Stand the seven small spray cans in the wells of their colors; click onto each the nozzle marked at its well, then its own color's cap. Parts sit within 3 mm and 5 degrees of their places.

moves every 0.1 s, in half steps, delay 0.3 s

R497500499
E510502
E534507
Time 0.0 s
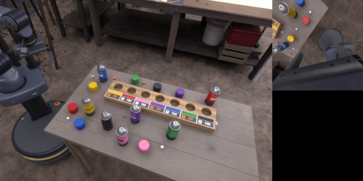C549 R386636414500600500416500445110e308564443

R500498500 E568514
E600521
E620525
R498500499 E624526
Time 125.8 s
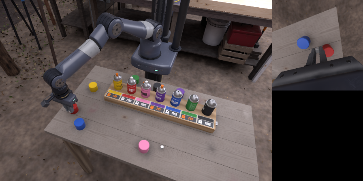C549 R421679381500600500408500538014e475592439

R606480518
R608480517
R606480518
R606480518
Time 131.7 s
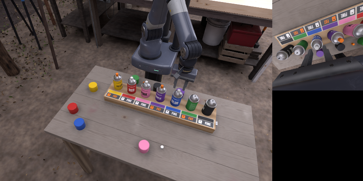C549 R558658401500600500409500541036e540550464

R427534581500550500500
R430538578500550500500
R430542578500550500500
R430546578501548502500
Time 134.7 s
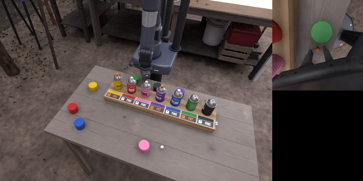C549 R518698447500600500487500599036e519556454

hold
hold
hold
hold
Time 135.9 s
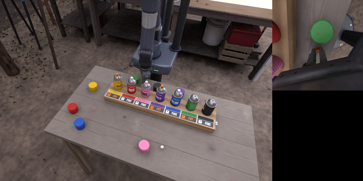C549 R518698447500600500487500599013e519556453

R542412464500482500500
R553420455500476500500
R563432447502472499500
R569446440502468499500
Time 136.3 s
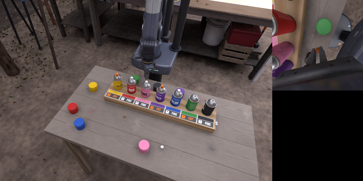C549 R522682444500600499481501598013e526546476

R573456434499466498500
R576466433499466498500
R578472432499466498500
R580476431500464500500
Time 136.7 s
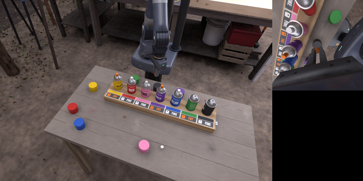C549 R535667433499600500461500592013e530544486

R578478432500464500500
R579480429499464498500
R578480430499464498500
R578480432499464498500
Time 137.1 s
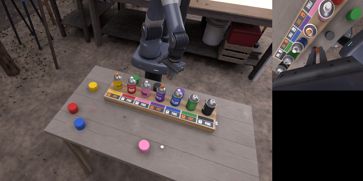C549 R552660417499600500438500578013e535546478

R577482435499464498500
R563496447500472500500
R545512461500480500500
R522524480499488498500
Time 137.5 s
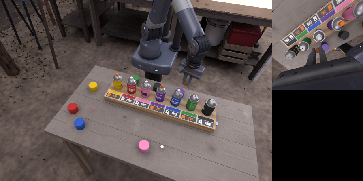C549 R569655401500600500419500558013e543550466

R505524496
R498514501
R498504501
hold
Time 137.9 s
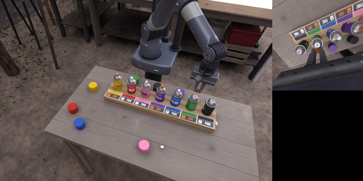C549 R580657392500600500410500544013e549556457

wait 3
R497498503
hold
hold
R498498501
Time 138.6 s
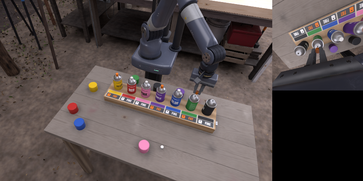C549 R580659392500600500410500544013e550556456

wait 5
R499508503
R499518503
R499520503
R498516501
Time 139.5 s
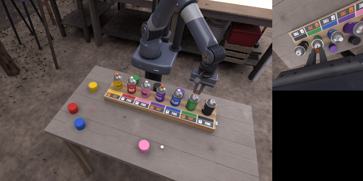C549 R579659392500600500410500544013e549556457

R498512501
R498514501
R499524503
R499536503
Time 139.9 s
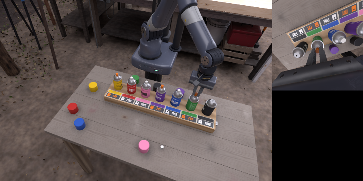C549 R579663392500600500410500544013e550557455

R499534503
R499526503
hold
hold
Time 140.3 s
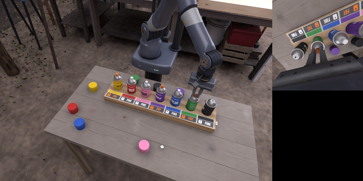C549 R579666392500600499410501544014e551558454

R499512503
R499500503503500501518
R499498503
R499498503500500500500
hold
R496492501499500498504
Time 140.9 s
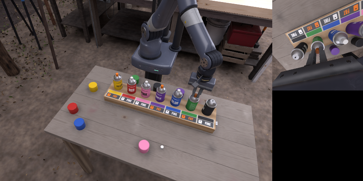C549 R579666392500600500410500544015e551558454

R494472496
R487456488500500500500
R465462462
R447484437500498500500
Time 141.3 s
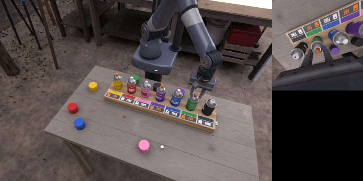C549 R579665392500600500410500544036e551558454

R438514426
R435536425500498500500
R439548428498496501500
R439554430
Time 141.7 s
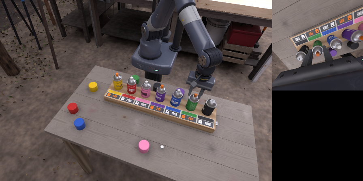C549 R573659384500600500410500543036e547558452

R442554431500498500500
R440554431500498500500
R440554431498498501500
R440554431498498501500
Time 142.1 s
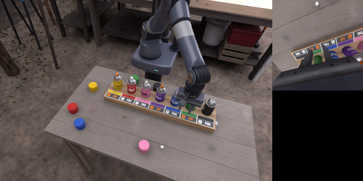C549 R559668368500600500409500541036e543567439

R442554431498498501500
R443552434498498501500
R452546444
R461540457500498500500
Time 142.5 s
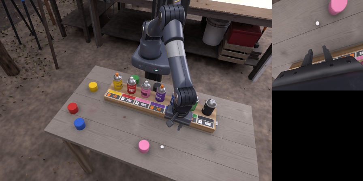C549 R546680352500600500408500540036e538581425

R477532475
R489524489
R497510497
R498504501
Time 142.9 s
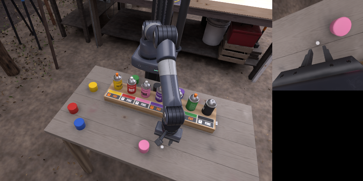C549 R536691339500600501408500538036e533598416

hold
hold
hold
hold
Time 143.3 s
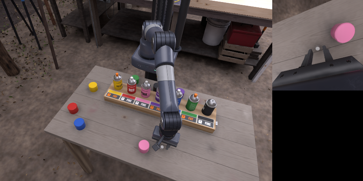C549 R534695337500600500408500538036e532601414

R499500503
R499504503
R499508503
R499508503
R499508503
R499510503
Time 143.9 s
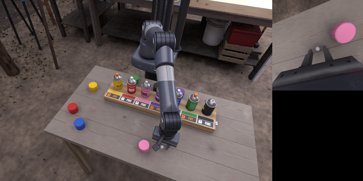C549 R534696337500600500408500538036e533602414

R499510503500500500471
R499508503
R499504503
hold
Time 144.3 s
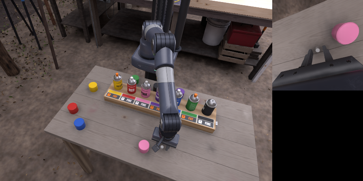C549 R534698337500600500408500538034e533603413

hold
R501480504
R507460506
R519440516
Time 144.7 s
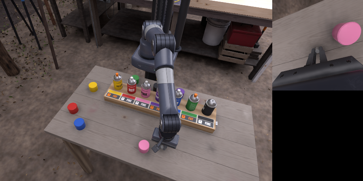C549 R534699337500600500408500538014e533604413

R535432529
R553432541
R566438551
R574446556
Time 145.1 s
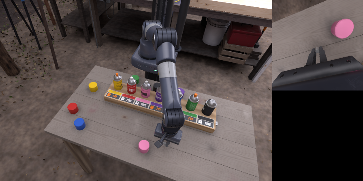C549 R537690340500600500408500538014e534598415

R578454559
R580460560499500498500
R580462560
R578462561
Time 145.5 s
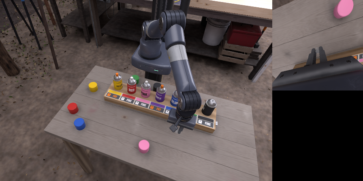C549 R552678350500600500408500538014e540584424

R580460560
R580460559
R580460560
R578462561
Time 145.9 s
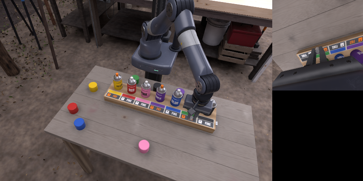C549 R570669363500600499408500538014e548573434

R578464559
R568470552
R556476542
R535492529
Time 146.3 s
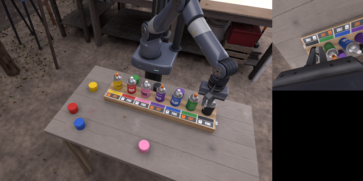C549 R588661376500600499408500538014e555567443

R519508516
R507510506500500500500
R501502504
hold
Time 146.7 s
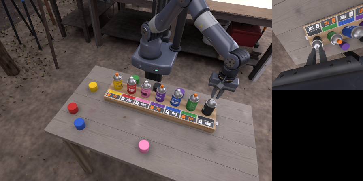C549 R599658383500600500408500538014e560564449

hold
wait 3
R498508501
R499518503
R499520503
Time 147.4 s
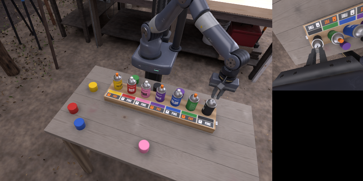C549 R600659384500600500408500538014e560564449

R499516503
R498512501
R498514501
R498526501
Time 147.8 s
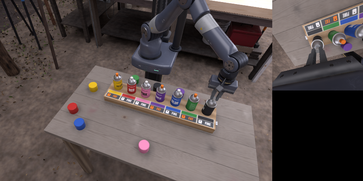C549 R600663384500600500408500538014e561565448

R498538501
R498536501
hold
hold
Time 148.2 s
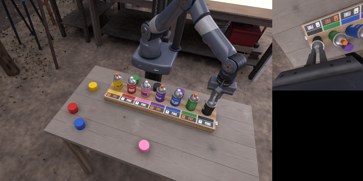C549 R600665384500600499408501538014e562566447

hold
R499514503
R499500503503500501518
R499498503
hold
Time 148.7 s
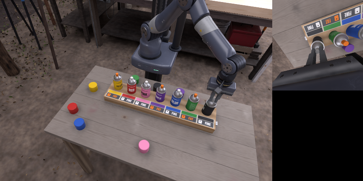C549 R600666384500600499408501538014e562567447

hold
R496492501
R497470503
R493452509499500498540
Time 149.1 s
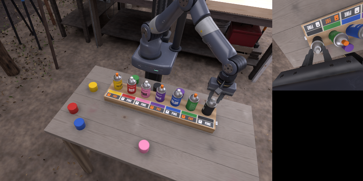C549 R600666384500600500408500538032e562567447

R472468537499500498540
R449500566500500500539
R439528578
R440548576
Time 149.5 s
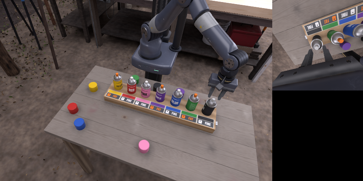C549 R599659386501600500408501538040e560564449

R440558576
R441556573
R441558573
R445558572
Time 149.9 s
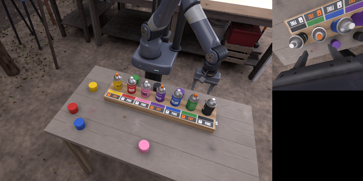C549 R586667402500600500408501538074e554556458

R455558559
R467556541
R481546523
R491530510
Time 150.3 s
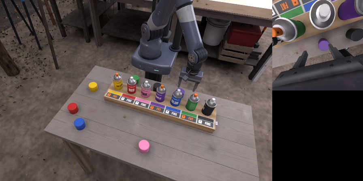C549 R574680418500600500408501538074e550554462

R495514504
hold
hold
hold
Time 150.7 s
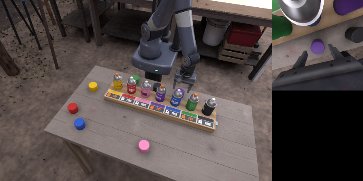C549 R571689422500600500408500538074e552556458

R500502500
R498506501
R498508501
R498510501
R498510501
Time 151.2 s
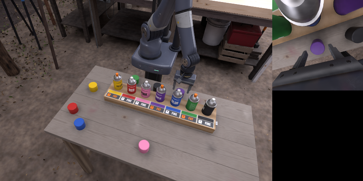C549 R571689422500600500408500538074e552557457

R498510501
R499510503
R499510503
R498510501
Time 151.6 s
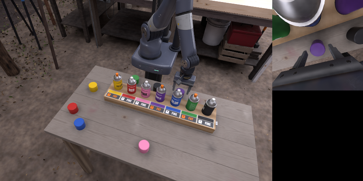C549 R571692422500600500408500538074e553558455

R498510501
R498510501
R498510501
R498512501
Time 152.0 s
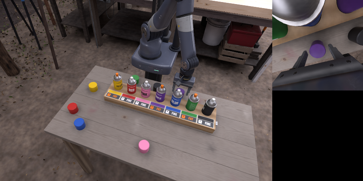C549 R571694422500600500408500538074e554559453

R498510501
R499510503500500500471
R499508503
hold
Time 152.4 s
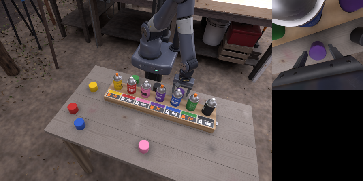C549 R571697422500600500408500538074e555561451

R498500501
R498500501
hold
hold
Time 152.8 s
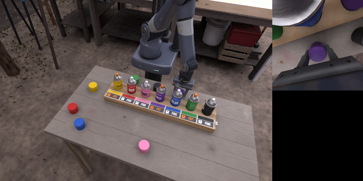C549 R571698422500600500408500538052e556562450

hold
R498500501500500500496
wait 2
R498482501
R498462501
R496438500
R493422499
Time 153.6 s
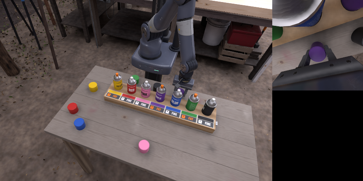C549 R571698422500600500408500538048e556562450

R486410497
R480404493
R470406489
R459412484
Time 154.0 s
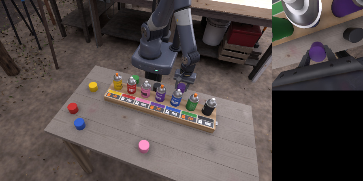C549 R570684422500600500408500538048e551555459

R444428477
R429442468
R419458464
R414472463
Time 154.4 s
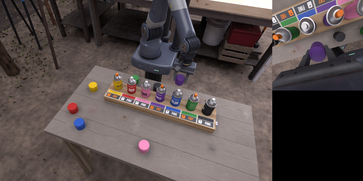C549 R563664419501600500408501538048e541547473

R422482467
R436488474
R462502485
R483514494
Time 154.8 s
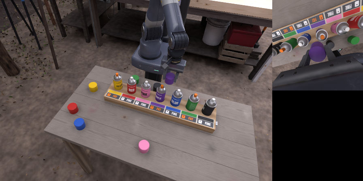C549 R545656411501600500408501538048e534546477

R496512500
hold
R501500502
hold
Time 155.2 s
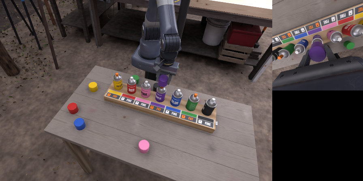C549 R538657408500600500408500538048e532546474

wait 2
R498514501
R498530501
R498538501
R499538503
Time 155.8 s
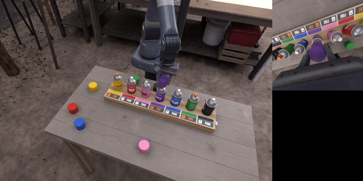C549 R538657408500600500408500538048e532546474

R499532503
R500526500498500501490
R500528500
R499530503
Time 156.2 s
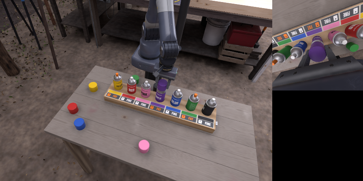C549 R538666408500600500408500538049e532548469

R499526503
hold
hold
hold
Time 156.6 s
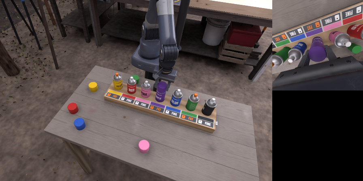C549 R538669408500600499408500538051e533549465

hold
R499512503
R499502503502500499519
R499498503
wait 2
R498494501498500501504
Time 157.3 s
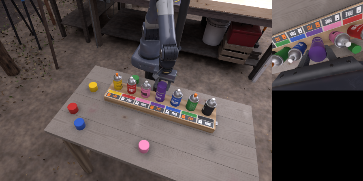C549 R538669408500600500408500538054e533549466

R498472501
R497448503
R493424509
R484416519
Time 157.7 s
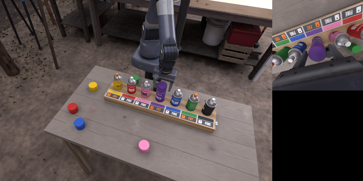C549 R538668408500600500408500538074e533549466

R462456545
R442504571
R433532581
R434538578
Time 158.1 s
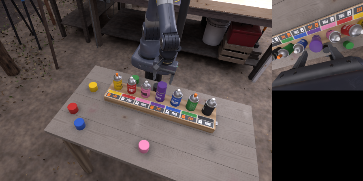C549 R537654410500600499408500538074e531545478

R436542577
R436544577
R439548574
R440558571
